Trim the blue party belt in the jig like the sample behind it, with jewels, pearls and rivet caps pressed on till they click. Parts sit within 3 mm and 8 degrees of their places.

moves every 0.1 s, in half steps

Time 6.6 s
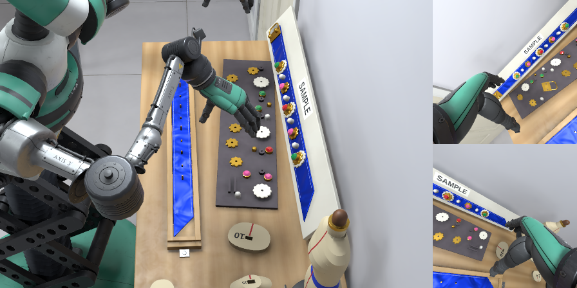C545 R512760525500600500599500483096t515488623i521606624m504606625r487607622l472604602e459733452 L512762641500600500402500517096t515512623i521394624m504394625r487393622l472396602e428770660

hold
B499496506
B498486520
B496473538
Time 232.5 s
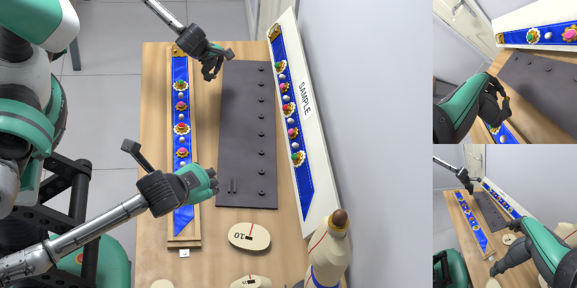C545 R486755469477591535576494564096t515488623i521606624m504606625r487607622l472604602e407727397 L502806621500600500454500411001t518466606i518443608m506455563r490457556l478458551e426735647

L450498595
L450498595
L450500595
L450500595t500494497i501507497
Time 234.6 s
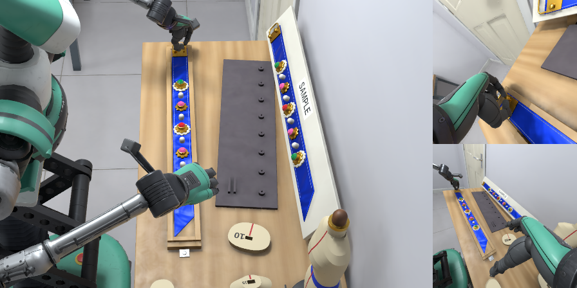C545 R486755469477591535576494564096t515488623i521606624m504606625r487607622l472604602e407727397 L481816663500600500454500411001t518466606i518444608m506455565r490457557l479458552e391734653

L500516500
L500512500
L500508500
hold
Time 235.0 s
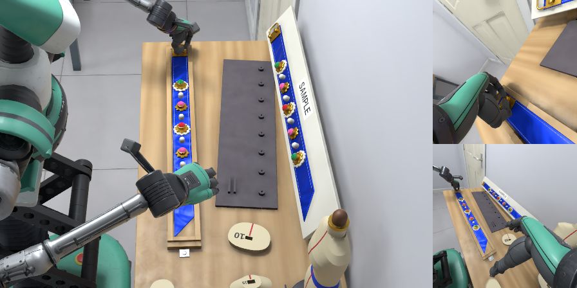C545 R486755469477591535576494564096t515488623i521606624m504606625r487607622l472604602e407727397 L481819663500600500454500411001t518466606i518444608m506455565r490457557l479458552e392734653

Ll500501501
Lt500496498i501505497
Lt500493497i501508496
L500504500t501486492i503514491
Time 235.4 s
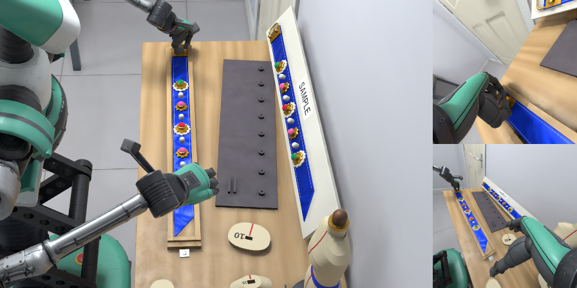C545 R486755469477591535576494564096t515488623i521606624m504606625r487607622l472604602e407727397 L481819663500600500454500411001t518466606i518444608m506455565r490457558l478459553e392734653

L500506500t503478485i505521484
L500510500t504473481i506524480m500500499l500499499
L500514500r499500499
L500520500i506525480
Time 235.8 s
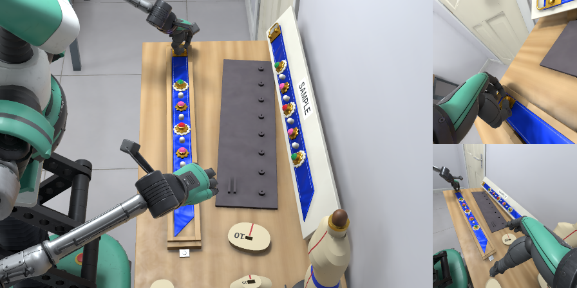C545 R486755469478591535576494564096t515488623i521606624m504606625r487607622l472604602e407727397 L481819663500600500454501411001t518466606i518443608m506455564r490457557l478459552e392734653

L498526501m500500499l500500499
L500530500r500499499
L500532500
hold
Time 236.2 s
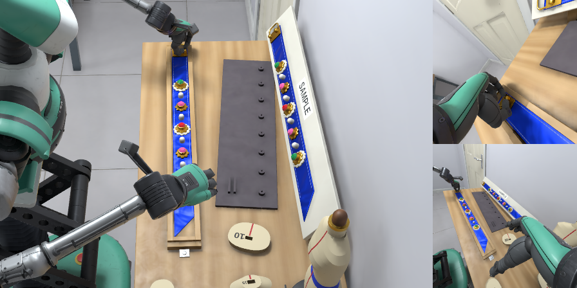C545 R485755468478591535576494564096t515488623i521606624m504606625r487607622l472604602e407727397 L481820663501600501454501411001t518465606i519443607m506455563r490457556l478459551e392734653

hold
L501522502
R506500507 L504506505500500500500
L505506505500500500500
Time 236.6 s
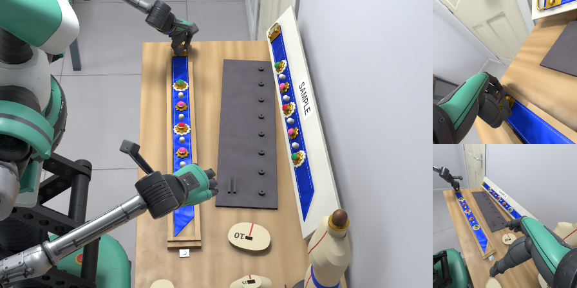C545 R486755469477591535576494564096t515488623i521606624m504606625r487607622l472604602e407727397 L481820663502600501454501411001t518466606i519443608m506455563r490457556l478459551e392734653

hold
hold
hold
L503508503
L502506501
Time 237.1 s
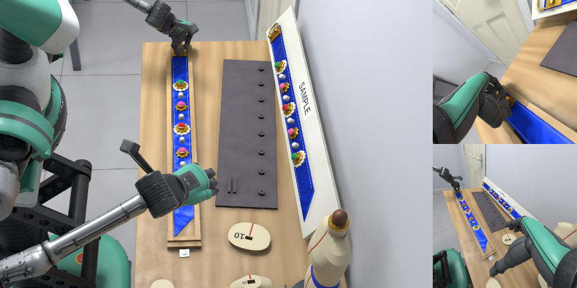C545 R486755469478591535576494564096t515488623i521606624m504606625r487607622l472604602e407727397 L481820663502600501454501411001t518466607i519444608m506455563r490457556l478459551e392734653

L501504502
L500502500
hold
R500500500 L500502500t503479486i505520486
Lt501492496i502508496
Lt500501500i500499500
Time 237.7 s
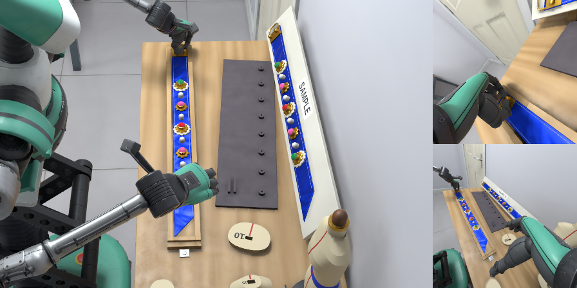C545 R486755469478591535576494564096t515488623i521606624m504606625r487607622l472604602e407727397 L481819663501600501454501411001t518466607i519444608m506455563r490457556l478459551e391734653

hold
Lt500502500i499497500
Lt500503500i499497500
L498500501t500506500i499493500m500500502r500501501l500501501
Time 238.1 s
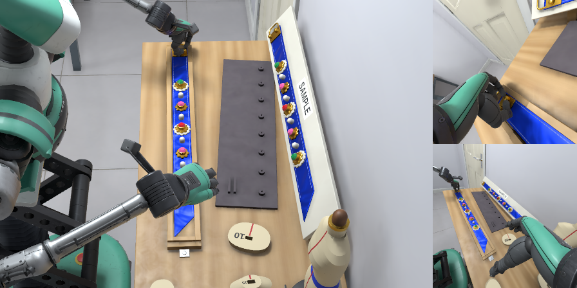C545 R486755469477591535576494564096t515488623i521606624m504606625r487607622l472604602e407727397 L481820663501600501454501411005t518469607i518441608m506455563r490457556l478459551e391734653

Lt499510500i499489500m500501505r500500503l500500503
Lt498512500i498486500m500500506r500501504l501501503
Lt499508500m500500506r500504505l501501506
Lm500500506r500502506
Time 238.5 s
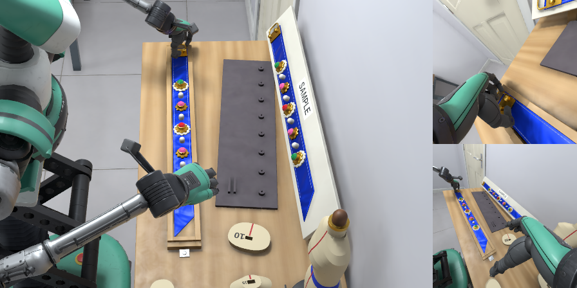C545 R486755469477591535576494564096t515488623i521606624m504606625r487607622l472604602e407727397 L480820663501600501454501411024t516481607i516426608m506456570r490460561l478460556e391734653

Ll500500503
Lm500501503r500499503l500500502
Lr500500502
hold
Ll501501501
L500498500
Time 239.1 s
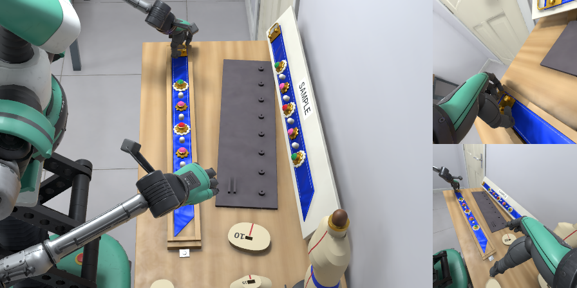C545 R486755469477591535576494564096t515488623i521606624m504606625r487607622l472604602e407727397 L480820663501600501454501411024t517481607i516426608m506457574r490460566l478461560e391734653

L500488500
L500474500
L499458498
L499442498
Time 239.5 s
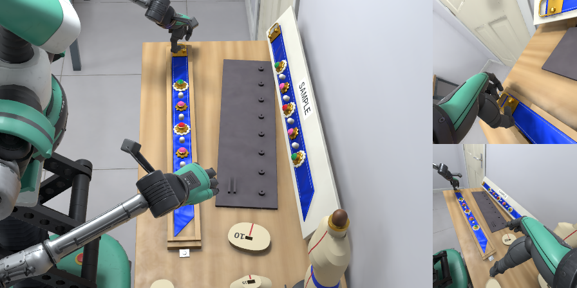C545 R486755469477591535576494564096t515488623i521606624m504606625r487607622l472604602e407727397 L480813663501600501454501411024t517481607i516426608m506457574r490460566l479461560e389734653

L500422494
L499406490
L497402480
L495404468
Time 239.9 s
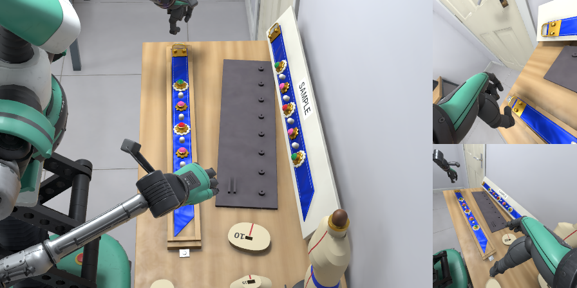C545 R486755469477591535576494564096t515488623i521606624m504606625r487607622l472604602e407727397 L480793660502600501454502411024t517481607i516426608m506457574r490460566l479461560e384732652

L493420446
L491438426
L490466412e514508504
L487488402
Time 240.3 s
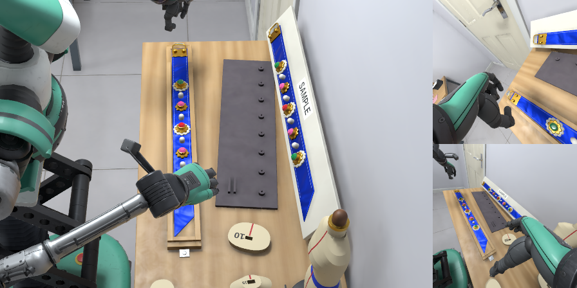C545 R486755469477591535576494564096t515488623i521606624m504606625r487607622l472604602e407727397 L477782644502600501454502411024t517481607i516426608m506457574r490460566l479461560e384732652

L487500396
L487504396
L487502396
L489502403499500502500
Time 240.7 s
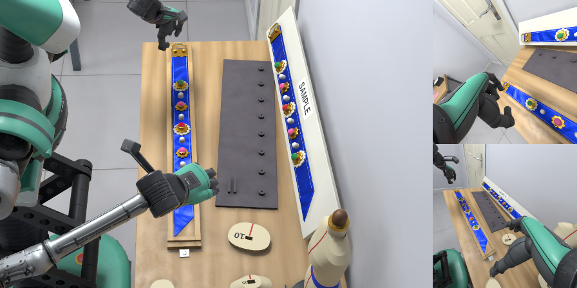C545 R486755469477591535576494564096t515488623i521606624m504606625r487607622l472604602e407727397 L474782622502600501454502411024t517481607i516426608m506457574r490460566l479461560e393732654

L495502437
L499502475
L499500496498500501500
hold
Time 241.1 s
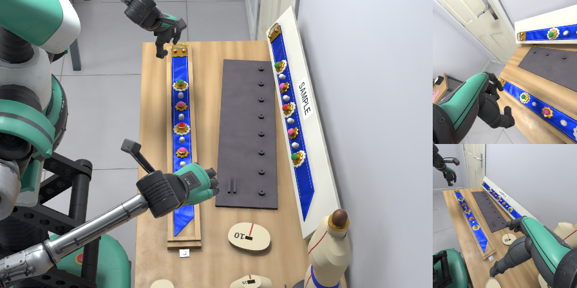C545 R486755469477591535576494564096t515488623i521606624m504606625r487607622l472604602e407727397 L473782616501600501454501411024t517481607i516426608m506457574r490460566l479461560e400732654

hold
hold
L518506520500508500500
L534518538500518500500
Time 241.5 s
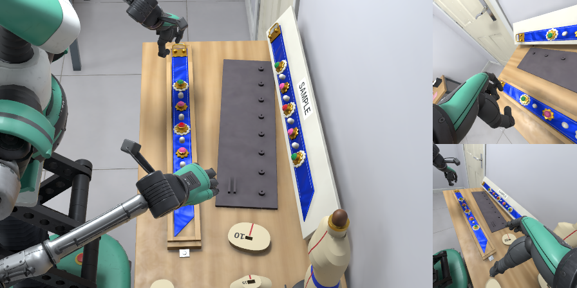C545 R486755469477591535576494564096t515488623i521606624m504606625r487607622l472604602e407727397 L476783619501600501450501413024t517481607i516426608m506457574r490460566l479461560e399732654

L531542535500528500500
L519564522500532500500
L507576510500534500500
L504576505500534500500
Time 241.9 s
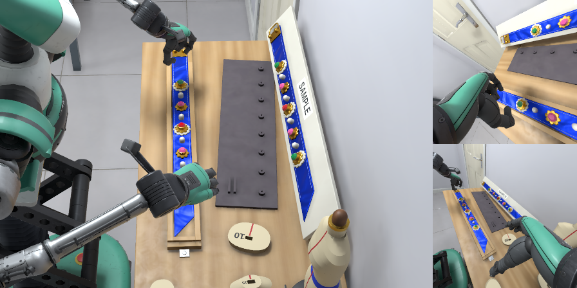C545 R486755469477591535576494564096t515488623i521606624m504606625r487607622l472604602e407727397 L480797623500600500432500427024t517481607i516426608m506457574r490460566l479461560e394733654

L503574503500532500500
L501570504499528498500
L501560502499520498500
L500544500500514500500
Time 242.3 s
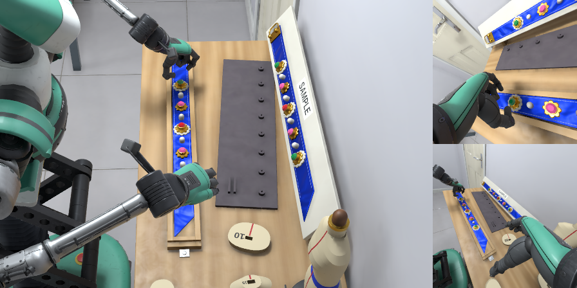C545 R486755469477591535576494564096t515488623i521606624m504606625r487607622l472604602e407727397 L480811623500600500420500440024t517481607i516426608m506457574r490460566l479461560e392733653

L499524498
hold
hold
hold
L500514500
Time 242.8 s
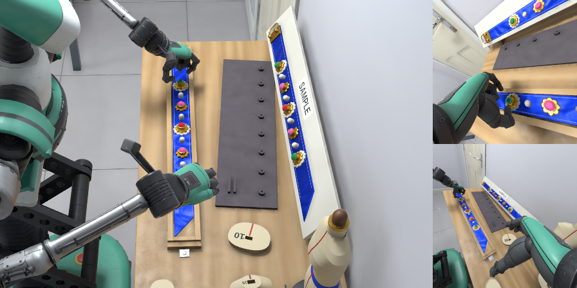C545 R486755469477591535576494564096t515488623i521606624m504606625r487607622l472604602e407727397 L480813623500600500419500442024t517481607i516426608m506457574r490460566l479461560e392733653

L498528501
L498528501
L501522502
L500516500
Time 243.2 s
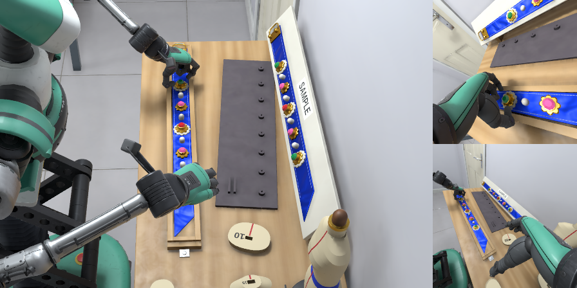C545 R486755469477591535576494564096t515488623i521606624m504606625r487607622l472604602e407727397 L480818623500600500419500442024t517481607i516426608m506457574r490460566l479461560e395735654

L499512498
L500506500
L500502500500502500500
hold
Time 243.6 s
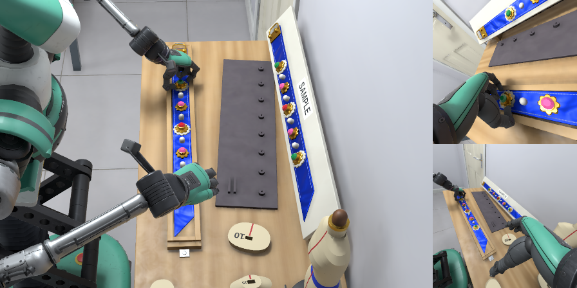C545 R486755469477591535576494564096t515488623i521606624m504606625r487607622l472604602e407727397 L480820623500600500418500442024t517481607i516426608m506457574r490460566l479461560e395735654

hold
L497500503t500498500i501503500
L497500505t500496500i501506500
L497500505
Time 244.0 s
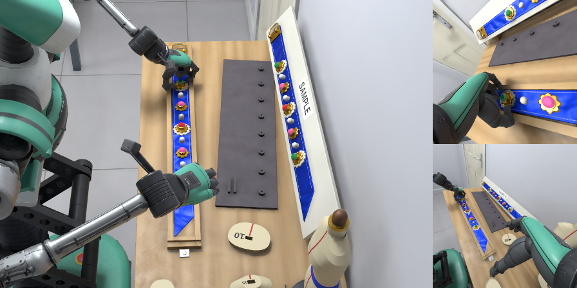C545 R486755469477591535576494564096t515488623i521606624m504606625r487607622l472604602e407727397 L480820624500600500418500442021t517479607i517428608m506457574r490460566l479461560e395735654

Lt500497500i500506500
L500500500i500505500
Lt500497500i500506500
Lt500501499i500502499
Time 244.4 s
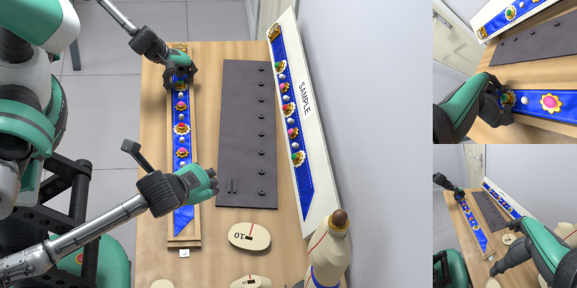C545 R486755469477591535576494564096t515488623i521606624m504606625r487607622l472604602e407727397 L479820624500600500418500442016t517477607i517434609m506457574r490460566l479461560e394735654

Lt500498499i501503498m500500499r500500499l500500499
L500500500500506500500t500496498i501505497m500500497r500500497l501500497
L500500500500512500500i501504498
L500500500500516500500i501505498m500500497r500500497l501500497
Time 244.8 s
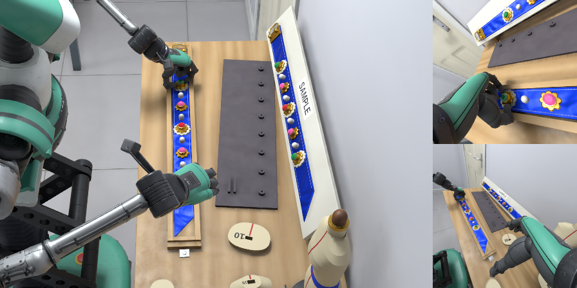C545 R486755469477591535576494564096t515488623i521606624m504606625r487607622l472604602e407727397 L479820624500600500415500447016t517476607i517433608m506457571r490460563l479461557e394734653

L500500500500518500500t500496498i501506497m500500497r500500497l500500497
L500500500500516500500i501507497m500500497
L502500499500514500500m500500497r500500497l500499498
Lm500500497r500499497l501499498
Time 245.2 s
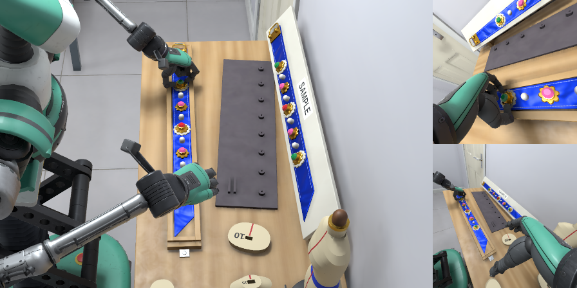C545 R486755469477591535576494564096t515488623i521606624m504606625r487607622l472604602e407727397 L480820624499600500410499457015t517476607i517433608m506457568r490460560l479460554e391733653

L500500500499504498500
Lm500500497r500499498l500499498
L500500500500500500500
hold
Lt500497498i501505498m500499499r500499499
Lt500499499i500502499m500499500r500499500
Lt500501500i500499500m500500501r500500501
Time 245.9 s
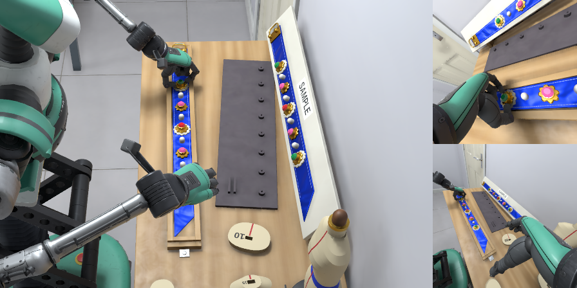C545 R486755469477591535576494564096t515488623i521606624m504606625r487607622l472604602e407727397 L480820624500600500409500458016t517476607i517433608m506456564r490458558l479459552e391733653

Lt500502500r500501501
Lt500503500i500498500
Lt499503500i499495500m500500501l500501501
Lt499503500i499495500m500500505r500501503
Lm500500506r500502503l500501505
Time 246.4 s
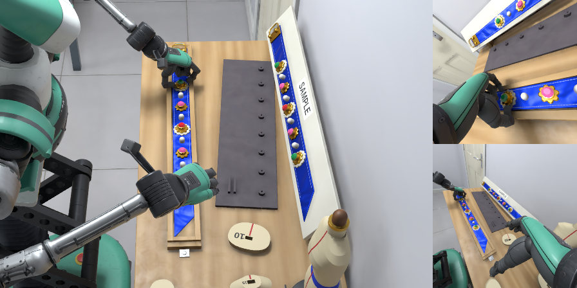C545 R486755469477591535576494564096t515488623i521606624m504606625r487607622l472604602e407727397 L480820624500600500409500458022t516480607i517428608m506457568r491460560l478460553e391733653

Lm500500506r500500505
Lm500500504
Lm500500503r500499503l500500502
Lr500500502
Lr500500502l500500502
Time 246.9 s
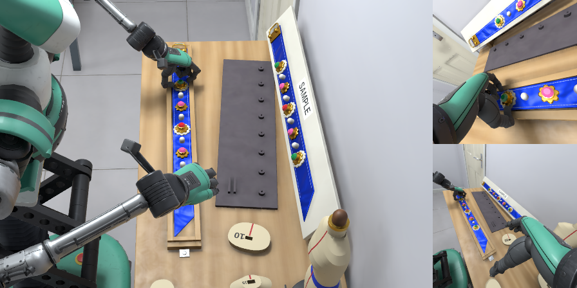C545 R486755469477591535576494564096t515488623i521606624m504606625r487607622l472604602e407727397 L480820624500600500409500458023t516480607i516427608m506457574r491460565l478461559e391733653

hold
L500498500l501500501
Re502500499 L500490500e491504498
L500478500
L500468500
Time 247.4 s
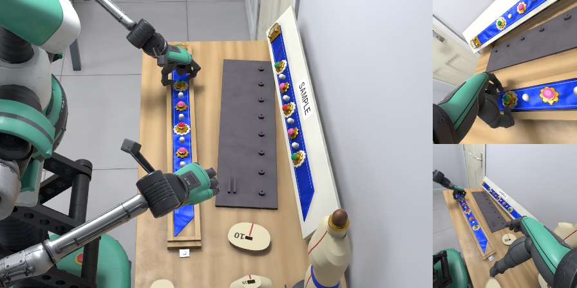C545 R486755469477591535576494564096t515488623i521606624m504606625r487607622l472604602e407727397 L480817624500600500409500458023t516480607i516427608m506457574r491460566l479461559e389733653

L500464494500498500500
L502456470500494500500
L505454443500490500500
L507468413498486501500
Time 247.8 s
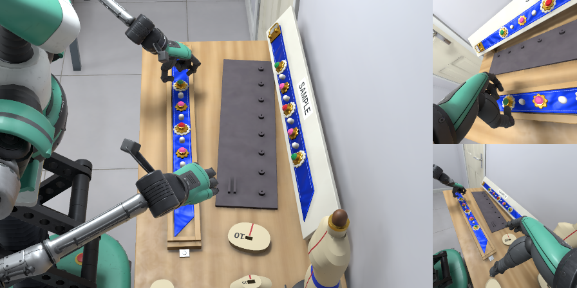C545 R486755469477591535576494564096t515488623i521606624m504606625r487607622l472604602e407727397 L480808616501600500412500453023t516480607i516427608m506457574r491460566l479461559e390733653

L508486394501484502500
L509496385501482502500
L509500385500480500500e639530476
L507504392500482500500e635526462
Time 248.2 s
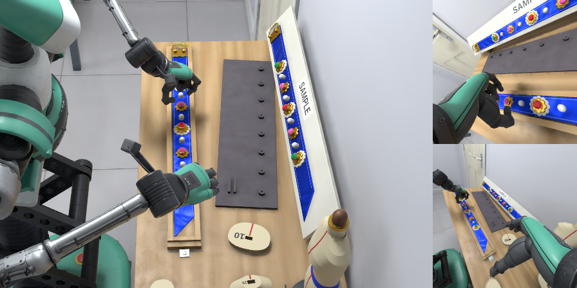C545 R486755469477591535576494564096t515488623i521606624m504606625r487607622l472604602e407727397 L481807592500600500419500441023t516480607i516427608m506457574r491460566l479461559e415739651

L506508405500486500500
L504520432500490500500
L503526460500494500500
L501518483
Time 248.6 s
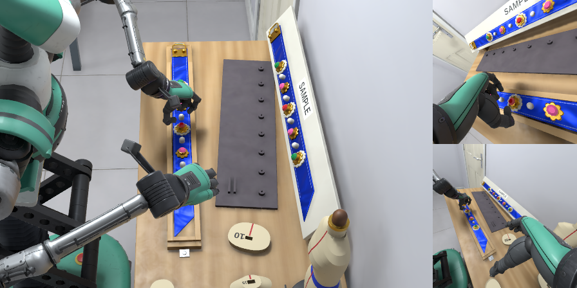C545 R486755469477591535576494564096t515488623i521606624m504606625r487607622l472604602e407727397 L482811579500600500423500436023t516480607i516427608m506457574r491460566l479461559e434744642

hold
hold
hold
L500512500t500499499i500501499
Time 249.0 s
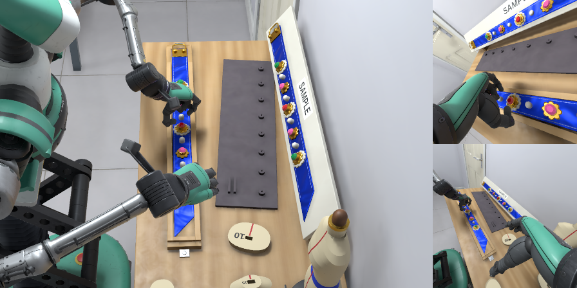C545 R486755469477591535576494564096t515488623i521606624m504606625r487607622l472604602e407727397 L482812579501600500423500436023t516480607i516427608m506457574r491460566l479461559e434745642

L499526502t501496499i501504499m500500499r500500499l500500499
L499526502t500497500i500502500m500500501r499500500l500500501
L498520501i500501500m500500501l500500501
L500514500t500497499i500503499m500500499r500500499l500500499
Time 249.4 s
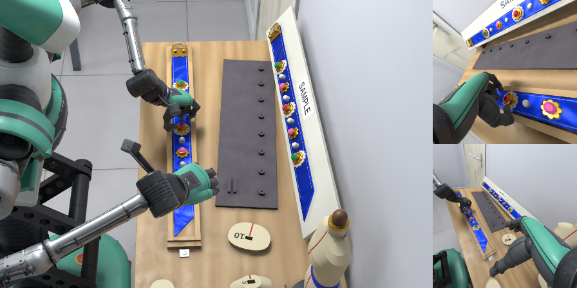C545 R486755469477591535576494564096t515488623i521606624m504606625r487607622l472604602e407727397 L482817579500600500423500436019t516477606i517429607m506457574r490460566l479461560e434747641

L500512500t500501500i500501500m499500500r500500501l500501500
Lt500499500i500503500m500500499r500500499l500500499
Lt501500501i500499501m500500501r500500501l500500501
L500500500
hold
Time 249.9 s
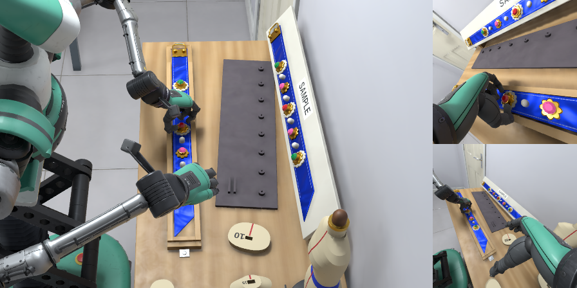C545 R486755469477591535576494564096t515488623i521606624m504606625r487607622l472604602e407727397 L482818579500600500423500436017t517476607i517430608m506457574r490460566l478461560e435748641

Lt500497500i500503500
Lt500495500i500505500
Li500505500
Lt500497500i501505500
Li501505500
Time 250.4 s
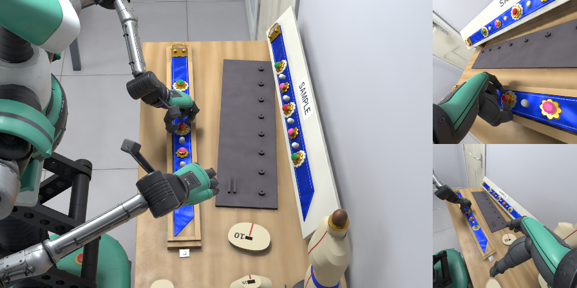C545 R486755469477591535576494564096t515488623i521606624m504606625r487607622l472604602e407727397 L482818579500600500423500436010t517471607i518436608m506457574r490460566l478461560e435748641

Lt500498500i501505500
Lt500503500i501505500
Lt500498498i500503498
Lt501491496i501508495m500500497r500500497l501500498
Lt501484493i502513491
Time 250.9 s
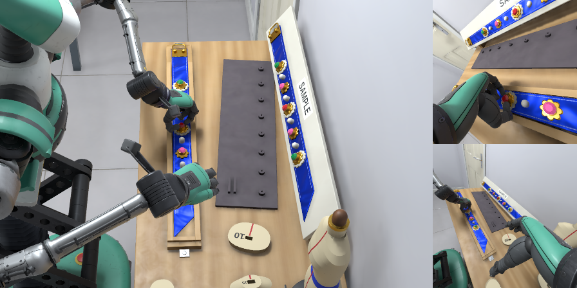C545 R486755469477591535576494564096t515488623i521606624m504606625r487607622l472604602e407727397 L482818579500600500423500436007t517471606i518439608m506457574r490460566l479461559e435748641

Lt502484493i503515491m500500497r500500497l501500497
Lt502483492i504518490m500500497r500500497l501500497
Lm500500497r500500497
Lm500500497r500500497l500500498
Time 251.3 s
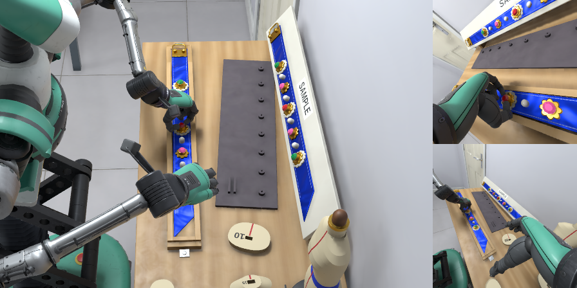C545 R486755469477591535576494564096t515488623i521606624m504606625r487607622l472604602e407727397 L482818579500600500423500436006t517470607i518439609m506456569r490460561l479461556e434748641

Lt502483491m500500497r500500497l500500498
hold
Lm500500497r500499497l500499498
L501502502500506500500
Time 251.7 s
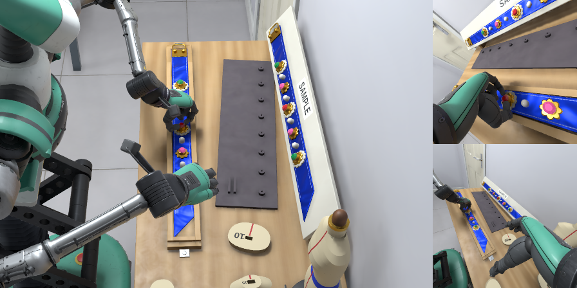C545 R486755469477591535576494564096t515488623i521606624m504606625r487607622l472604602e407727397 L482818579500600500423500436006t517470607i518439609m506456566r490460558l479460553e434748641

L501502502500514500500m500500497l500499498
L501502502500520500500
L501502502500524500500m500499498r499499499l500499499e486484510
L500502500500522500500
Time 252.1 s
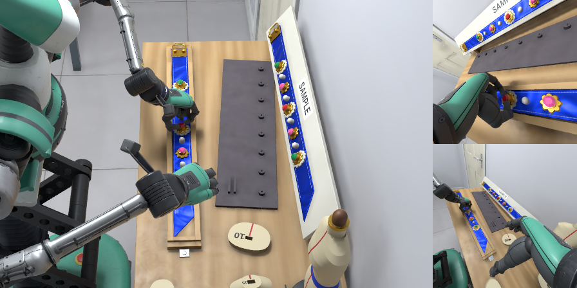C545 R486755469477591535576494564096t515488623i521606624m504606625r487607622l472604602e407727397 L482818579500600500415500447007t519470607i518439609m506456563r490459557l478459551e432746643

L502502499500518500500
L502502499500512500500t499483491m500499500r500498499
hold
hold
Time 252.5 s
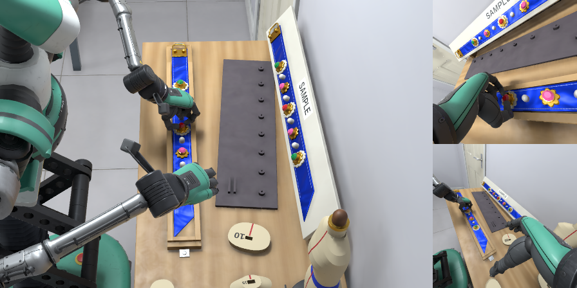C545 R486755469477591535576494564096t515488623i521606624m504606625r487607622l472604602e407727397 L482818579500600500411500454007t519470607i518439609m506455563r490457556l478459551e430744645

L500502500500504500500
L501502502500510500500
L501502502500512500500
L502502501500512500500
